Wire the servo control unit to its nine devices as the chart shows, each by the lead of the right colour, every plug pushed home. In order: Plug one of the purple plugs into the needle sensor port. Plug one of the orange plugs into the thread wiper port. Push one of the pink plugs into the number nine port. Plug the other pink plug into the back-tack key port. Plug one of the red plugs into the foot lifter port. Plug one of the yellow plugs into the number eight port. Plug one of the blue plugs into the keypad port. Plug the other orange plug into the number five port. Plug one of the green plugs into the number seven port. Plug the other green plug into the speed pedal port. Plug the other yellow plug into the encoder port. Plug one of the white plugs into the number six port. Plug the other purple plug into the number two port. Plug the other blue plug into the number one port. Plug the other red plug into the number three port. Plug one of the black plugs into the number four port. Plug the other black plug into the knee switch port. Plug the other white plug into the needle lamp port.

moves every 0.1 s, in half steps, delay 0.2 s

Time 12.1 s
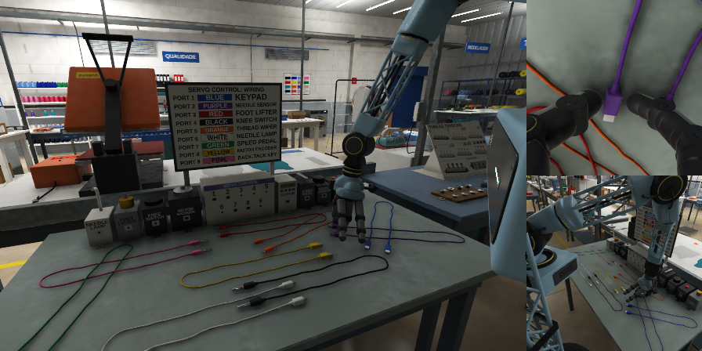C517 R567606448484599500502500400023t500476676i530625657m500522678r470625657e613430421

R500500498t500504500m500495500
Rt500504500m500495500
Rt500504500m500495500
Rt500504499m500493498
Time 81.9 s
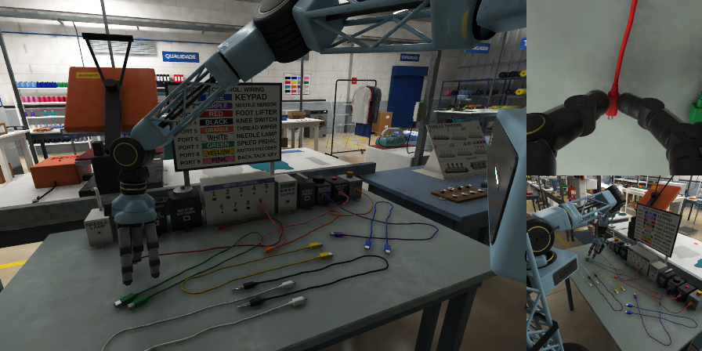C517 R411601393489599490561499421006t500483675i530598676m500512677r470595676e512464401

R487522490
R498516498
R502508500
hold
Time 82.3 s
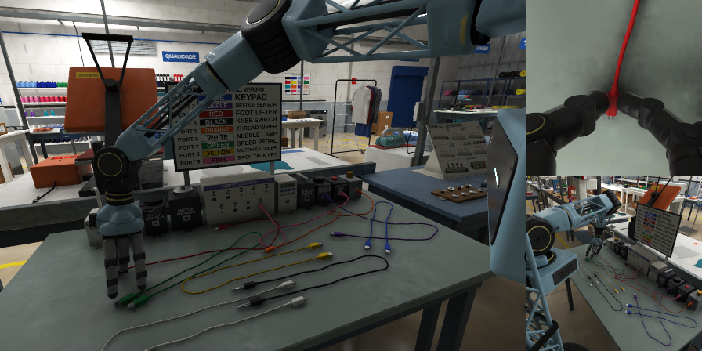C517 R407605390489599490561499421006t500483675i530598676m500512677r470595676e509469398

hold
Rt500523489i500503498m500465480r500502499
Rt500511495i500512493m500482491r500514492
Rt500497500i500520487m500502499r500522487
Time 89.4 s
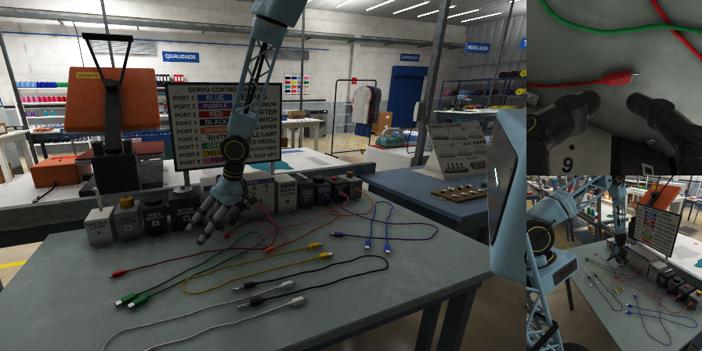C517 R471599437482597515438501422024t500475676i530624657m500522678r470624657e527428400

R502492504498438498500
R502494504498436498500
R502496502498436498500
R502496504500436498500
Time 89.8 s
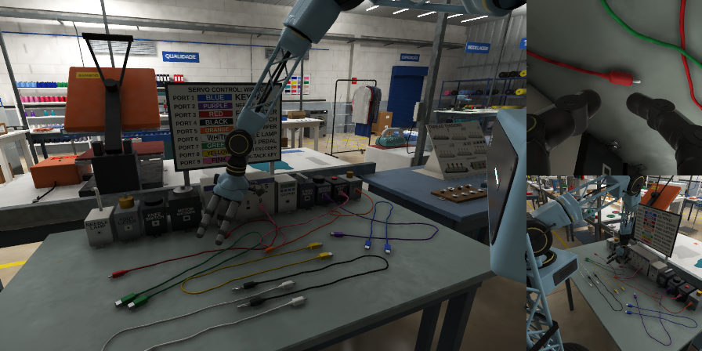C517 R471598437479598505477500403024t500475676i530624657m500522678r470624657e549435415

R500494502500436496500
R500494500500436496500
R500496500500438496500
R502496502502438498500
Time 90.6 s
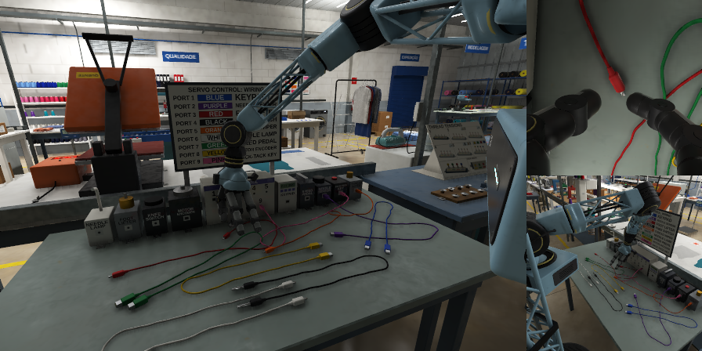C517 R472595437488599488567499426024t500475676i530624657m500522678r470624657e569455427

R511494493
R509496495500498500500e510502503
hold
hold
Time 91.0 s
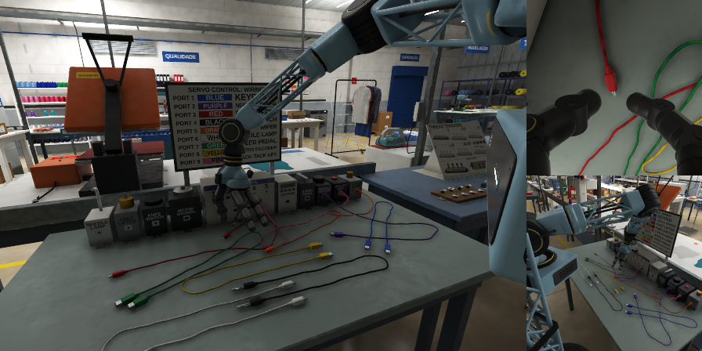C517 R474594436490599488577500437024t500475676i530624657m500522678r470624657e570455427

hold
R498510498500498500500
R494520499500496500500
R490532499500492500500
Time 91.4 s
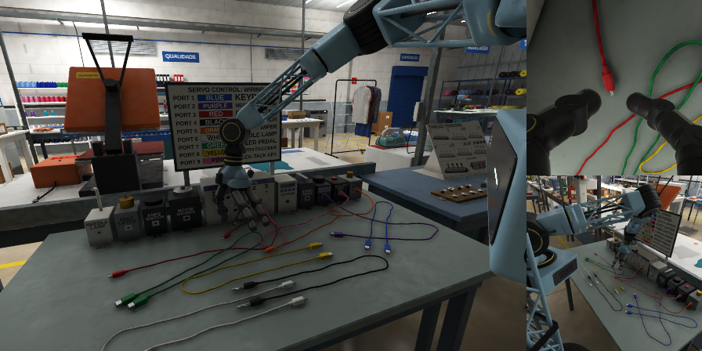C517 R474594436490599487578500437024t500475676i530624657m500522678r470624657e570456427

R488536499502490500500
R492538499
R494536499500498500500
R498526500
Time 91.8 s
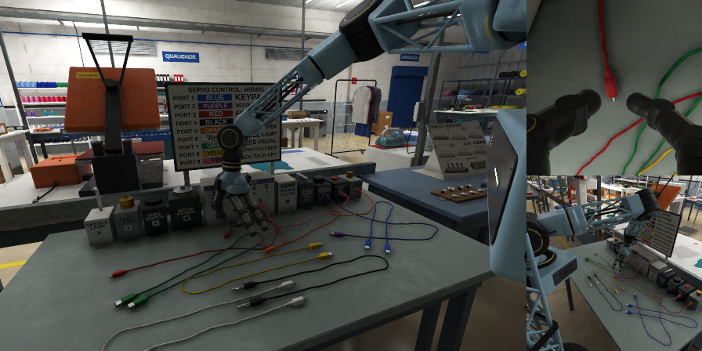C517 R472600436491599487581500441024t500475676i530624657m500522678r470624657e568460427

R500518498
R500508500
R500504500
hold
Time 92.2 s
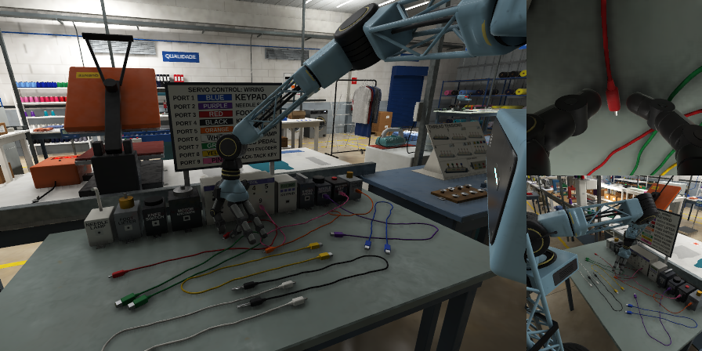C517 R471606436491599487581499442024t500475676i530624657m500522678r470624657e566465428

hold
Rt500502500m500497500
R500500500t500504500m500495500
hold
Rt500504500m500495500
Rt500504500m500495500
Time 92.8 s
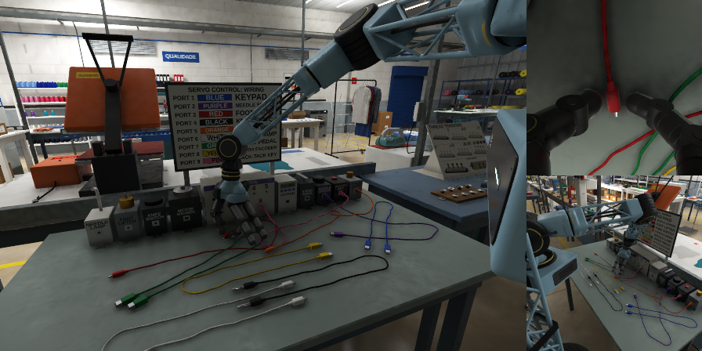C517 R471606436491599487581500442019t500477675i530624657m500519678r470624657e566465428

Rt500504500m500495500
Rt500504500m500495500
Rt500502499m500496498
Rt500507497i500497503m500487494r500495504
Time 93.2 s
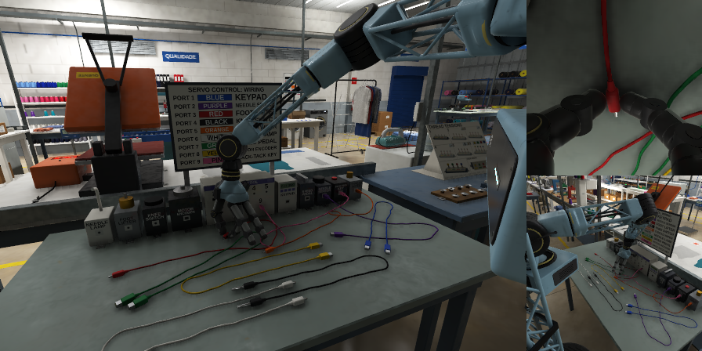C517 R471606436491599487581500442011t500480676i530624657m500515678r470624657e566465428

Rt500514494i500493506m500478489r500493506
Rt500516493i500493506m500476488r500492506
Ri500492506m500477489r500492506
Ri500492506r500492506
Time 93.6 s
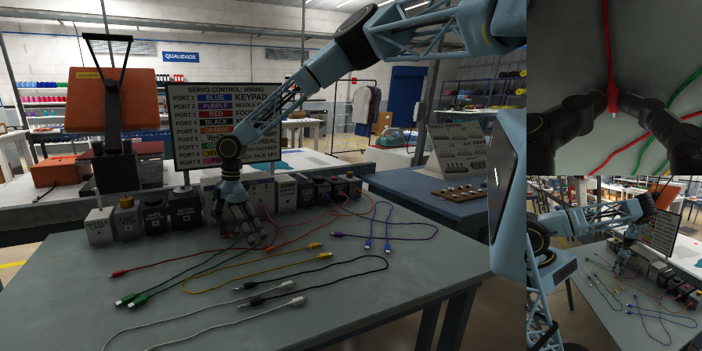C517 R471606436491599487581500442008t500481675i530622660m500512677r470621660e566465428

Ri500492506m500477489r500492505
Ri500492505r500492505
Ri500492505r500492505
Rr500492505
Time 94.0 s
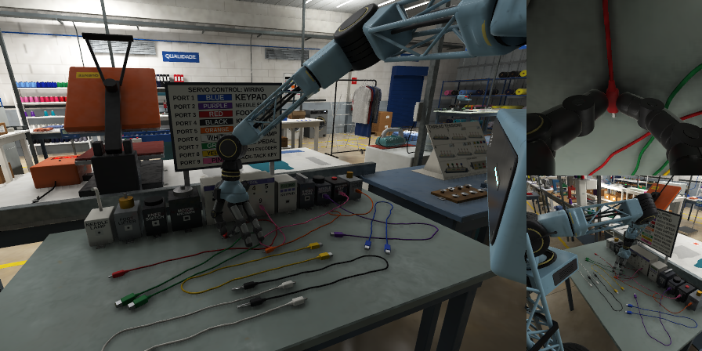C517 R471606436491599487581500442007t500482675i530612667m500512677r470611667e566465428

Ri500493504r500492504
R502498498500506500500r500492504
R501494496500516500500r500493504
R503492494500526500500i500496502
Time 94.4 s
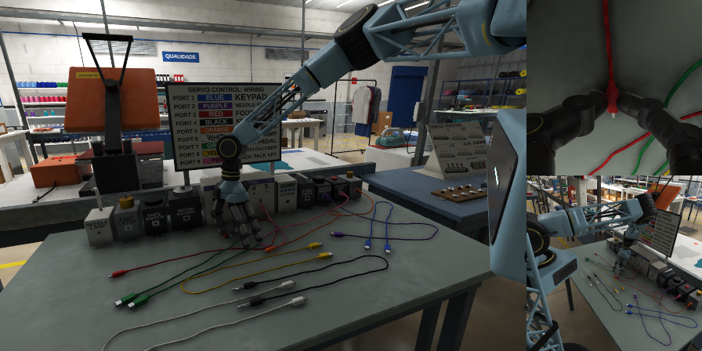C517 R471606436491599487581500442007t500482675i530603673m500512677r470600673e566464427

R505494489500532500500
R504500487500532500500e502482498
R503504492500526500500e498490498
R503506494500516500500i500498501
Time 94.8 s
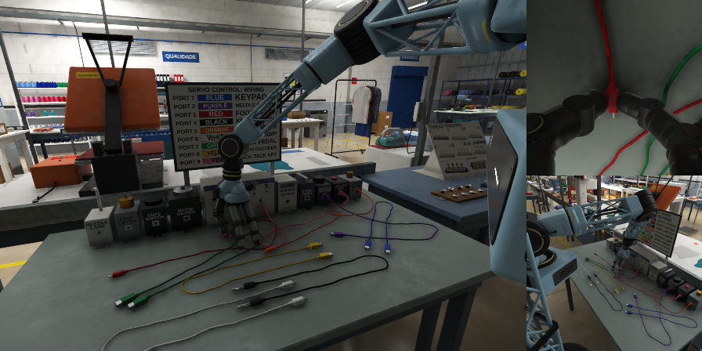C517 R472605435489599489571500429007t500482675i530599675m500512677r470595676e565461427

R500504498
hold
hold
hold
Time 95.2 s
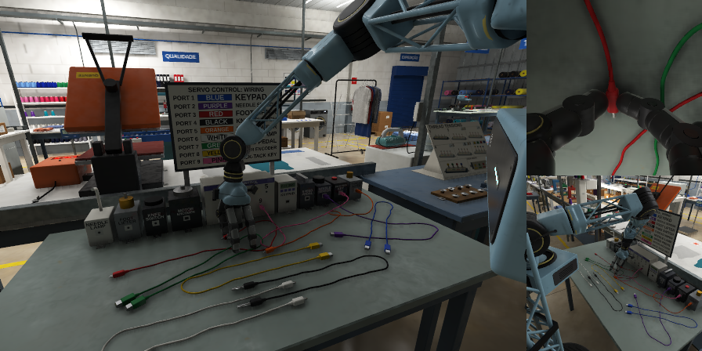C517 R472606433488599490561500421007t500482675i530598675m500512677r470595677e564459427

Rt500513494i500501499m500480490r500503498
Rt500506498i500512493m500492496r500514492
Rt500497500i500521487m500505500r500520489
Rt500493501i500522485m500510501r500521487
Rt500493501m500511501r500516489
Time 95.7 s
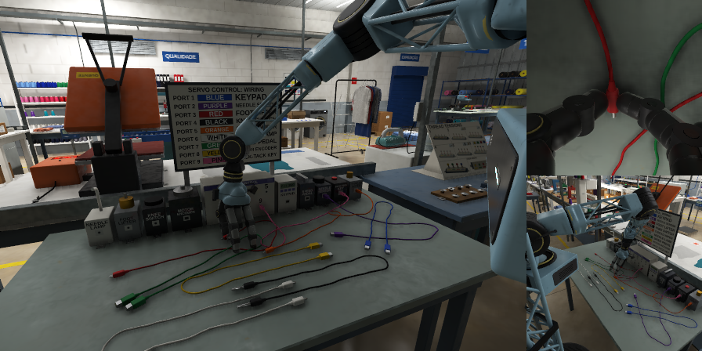C517 R472606434488599490561499421007t500482675i530601674m500512677r470598674e564459427

Rm500508501r500510491
Rt500498500i500505496m500503500r500505496
Rt500499500m500499500r500504496
Ri500505496m500499500
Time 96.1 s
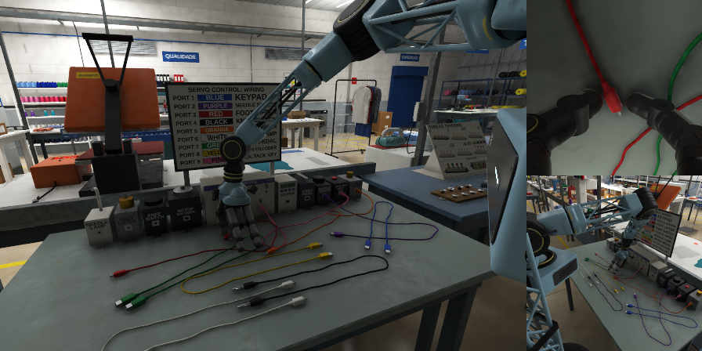C517 R472606434488599490561500421025t500476676i530619662m500524678r470622660e564459427

hold
hold
Rt500503500m500497500
Rt500504500m500495500
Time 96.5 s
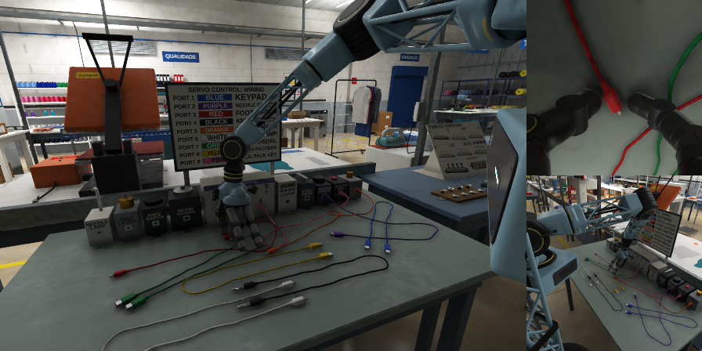C517 R472606434488599490561500421024t500475676i530623658m500523678r470624657e564459427

Rt500504500
Rt500504500m500495500
Rt500504500m500495500
Rt500505500m500495500
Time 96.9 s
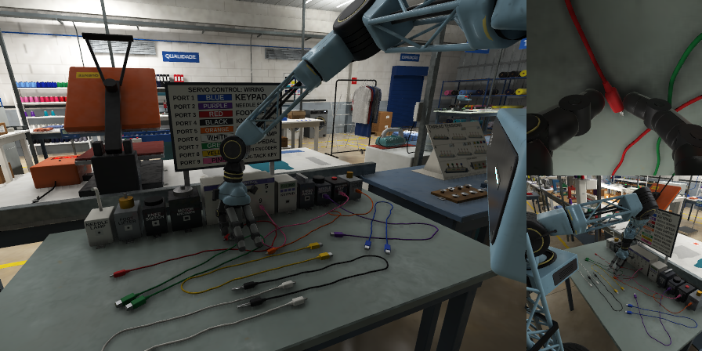C517 R472606434488599490561500421016t500479676i530623659m500518678r470624657e564459427

Rt500501500m500499500
Rt500506498i500500499m500490496r500497503
Rt500512495i500497503m500481491r500494505
Rt500516493i500493506m500475488r500493506
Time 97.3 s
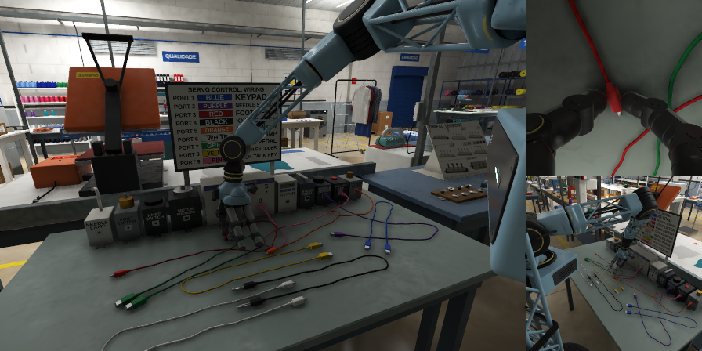C517 R472606434488599490561500421011t500481676i530622659m500516678r470624657e564459427

Ri500492506m500478489r500492506
Rt500516493i500492506m500478490r500492506
Ri500493505r500492506
Rt500516493i500493504r500492505
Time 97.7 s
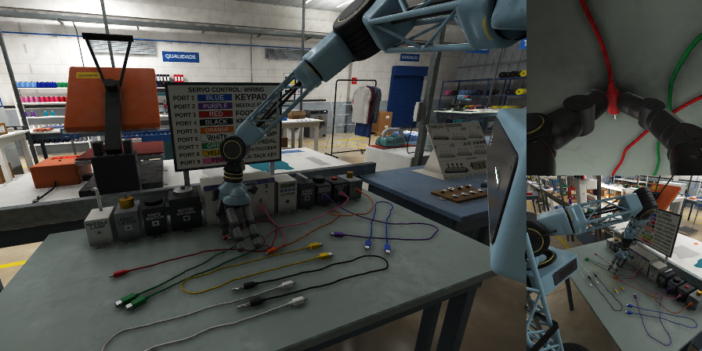C517 R472606434488599490561500421007t500482675i530614666m500513677r470616664e564459427

Ri500494504r500492505
Ri500495503m500477489r500492505
Ri500494503r500492505
R496496497500498500500i500496502r500492504
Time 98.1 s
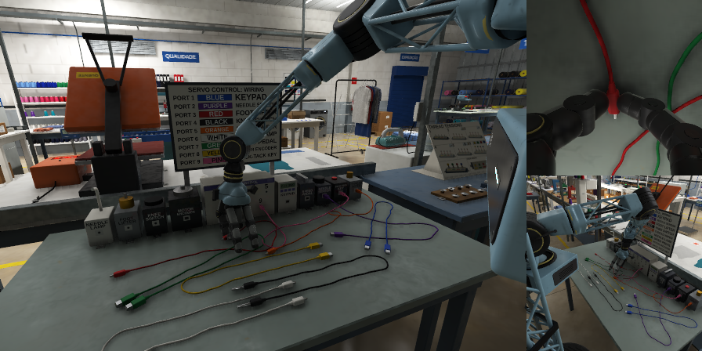C517 R472606434488599490561500421007t500482675i530606671m500513677r470606671e564459427

R486492488500494500500i500496502r500494503
R477492479500488500500i500496502r500495502
R471494473500482500500
R466498472500478500500
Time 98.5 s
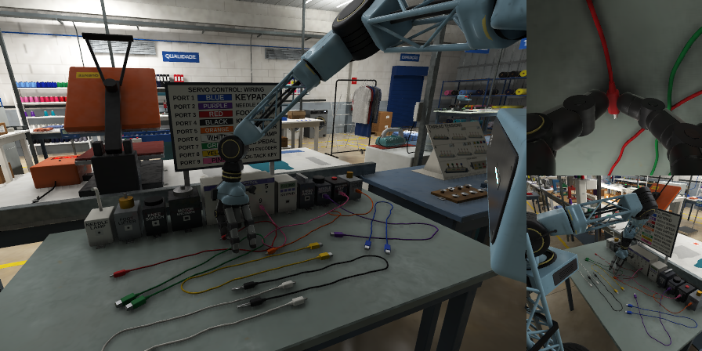C517 R470605431489599490565500424007t500482675i530601674m500513677r470598675e563459426

R466500472500478500500i500497501r500498501
R471504473500480500500
R477506479500486500500
R486506486500492500500i500498501
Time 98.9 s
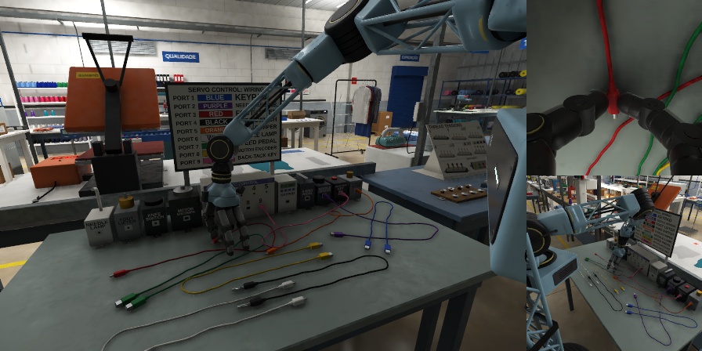C517 R464605426490599488574500433007t500482675i530597675m500513677r470595676e559460425

R493502493
R498500498
R500500500500500502500
hold
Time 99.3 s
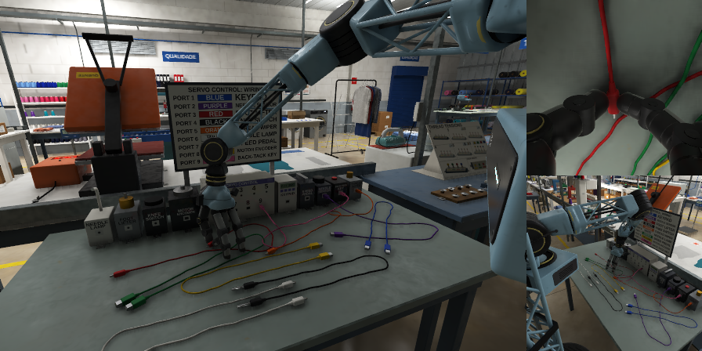C517 R461606424491599488578499437007t500482675i530595676m500513677r470594676e555462424

hold
Rt500514494i500502499m500480490r500503499
Rt500506497i500514493m500491496r500515492
Rt500496500i500520488m500505500r500521488
Rt500493501i500519488m500510502r500520487
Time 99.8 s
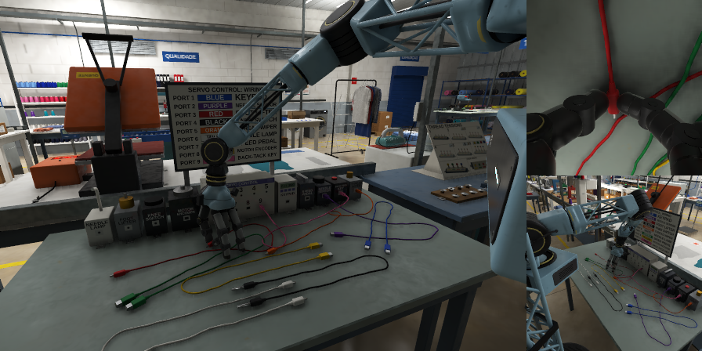C517 R461606424490599488578500437007t500482675i530596676m500513677r470595676e556462425

Rt500493501i500514489m500510502r500516489
Ri500512490m500507501r500511491
Rt500498500m500502500
Ri500505496
